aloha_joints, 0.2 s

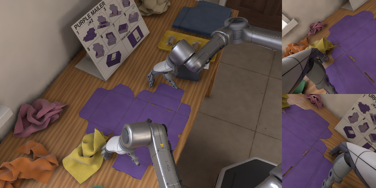R joints 63 39 -61 109 50 -92 76, 648 -79 815, -21 0 -98, 98 -1 -21, 104, tips 9 -10 133, 25 112 135, 6 113 135, -11 113 131. L joints 43 57 -36 110 54 -87 49, 652 313 814, -21 0 -98, -98 1 21, 104, tips 9 10 133, 25 -112 135, 6 -113 135, -11 -113 131. Torso joints 585. Base. Camera 364 771 1832, 27 -58 -77, -91 -41 -1
[0.753, 0.989, -0.636, 1.922, 0.939, -1.527, 0.849, 1.00, 0.009, 0.010, 0.133, 0.025, -0.112, 0.135, 0.006, -0.113, 0.135, -0.011, -0.113, 0.131, 1.108, 0.685, -1.058, 1.904, 0.881, -1.605, 1.327, 1.00, 0.009, -0.010, 0.133, 0.025, 0.112, 0.135, 0.006, 0.113, 0.135, -0.011, 0.113, 0.131, 0.585, 0.000, 0.000, 0.000]

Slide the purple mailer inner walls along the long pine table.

[0.741, 0.988, -0.639, 1.924, 0.929, -1.517, 0.849, 1.00, 0.009, 0.010, 0.133, 0.025, -0.112, 0.135, 0.006, -0.113, 0.135, -0.011, -0.113, 0.131, 1.099, 0.684, -1.063, 1.903, 0.870, -1.599, 1.329, 1.00, 0.009, -0.010, 0.133, 0.025, 0.112, 0.135, 0.007, 0.113, 0.135, -0.011, 0.113, 0.131, 0.585, 0.000, 0.000, 0.000]
